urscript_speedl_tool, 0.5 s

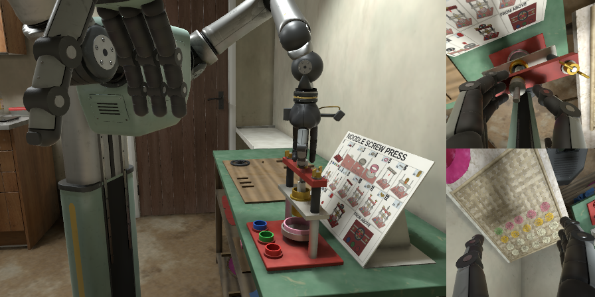R -92 30 285, 0 100 0, 33 0 94, 126, tips 0 -75 145, 23 74 147, 0 74 147, -23 74 147. L 207 221 845, 0 100 1, -31 1 -95, 46, tips 0 30 145, 23 -29 147, 0 -33 146, -23 -28 146. Base. Camera 469, 0 22 98, 100 1 0

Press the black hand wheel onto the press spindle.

speedl(in_tool([0.000, 0.000, 0.000, 0.00, 0.00, 0.00]), a=5) # right
rq_move(0) # right
set_thumb([0.000, 0.000, 0.000]) # right
set_index([0.000, 0.000, 0.000]) # right
set_middle([0.000, 0.000, 0.000]) # right
set_ring([0.000, 0.000, 0.000]) # right
speedl(in_tool([0.001, -0.001, -0.036, 0.00, 0.00, 0.00]), a=5) # left
rq_move(170) # left
set_thumb([0.000, 0.000, 0.000]) # left
set_index([0.000, 0.000, 0.000]) # left
set_middle([0.000, 0.007, -0.001]) # left
set_ring([0.000, 0.000, 0.000]) # left
set_base([0.000, 0.000, 0.000])
